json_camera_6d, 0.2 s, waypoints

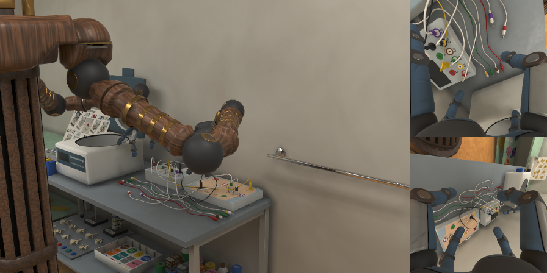R -47 74 1713, -51 57 64, 12 -69 71, 129, tips 0 -78 179, 68 0 179, 0 70 179, -68 0 179. L -299 62 2151, 2 97 24, -43 23 -87, 127, tips 0 78 179, 144 0 160, 0 -69 179, -146 0 157. Base. Camera 755, -1 -97 -24
{"right": {"position": [-0.047, 0.074, 1.713], "rotation": [-0.854, -0.438, -0.280, 0.121, -0.692, 0.712], "gripper": 0.129, "thumb": [0.000, -0.078, 0.179], "index": [0.068, 0.000, 0.179], "middle": [0.000, 0.070, 0.179], "ring": [-0.068, 0.000, 0.179]}, "left": {"position": [-0.299, 0.062, 2.151], "rotation": [0.901, 0.092, -0.424, -0.433, 0.227, -0.872], "gripper": 0.127, "thumb": [0.000, 0.078, 0.179], "index": [0.144, 0.000, 0.160], "middle": [0.000, -0.069, 0.179], "ring": [-0.146, 0.000, 0.157]}, "base": [0.000, 0.000, 0.000]}

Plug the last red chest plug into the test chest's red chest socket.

{"right": {"position": [-0.047, 0.075, 1.713], "rotation": [-0.850, -0.449, -0.275, 0.131, -0.686, 0.716], "gripper": 0.110, "thumb": [0.000, -0.069, 0.179], "index": [0.056, 0.000, 0.179], "middle": [0.000, 0.058, 0.179], "ring": [-0.056, 0.000, 0.179]}, "left": {"position": [-0.311, 0.071, 2.133], "rotation": [0.832, 0.122, -0.542, -0.555, 0.211, -0.805], "gripper": 0.109, "thumb": [0.000, 0.070, 0.179], "index": [0.146, 0.000, 0.157], "middle": [0.000, -0.057, 0.179], "ring": [-0.146, 0.000, 0.157]}, "base": [0.000, 0.000, 0.000]}
